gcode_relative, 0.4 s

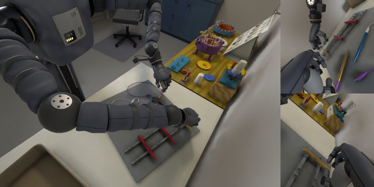R 696 -16 51, 22 7 -97, 45 88 16, 7, tips 17 31 106, 18 63 107, 6 44 74, -10 40 66, -21 39 60. L 529 116 66, 31 -9 -95, -69 67 -29, 17, tips 17 -24 106, 17 -69 107, 6 -43 74, -10 -40 66, -21 -39 59. Base. Camera 607 -390 603, -24 60 -76, 89 44 7

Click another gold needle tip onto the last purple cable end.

T1 G91 G1 X0.0 Y0.0 Z0.0 A0.0 B0.0 C0.0 S7.4
T2 G91 G1 X-3.8 Y-6.7 Z4.6 A5.3 B-3.5 C-14.8 S16.7
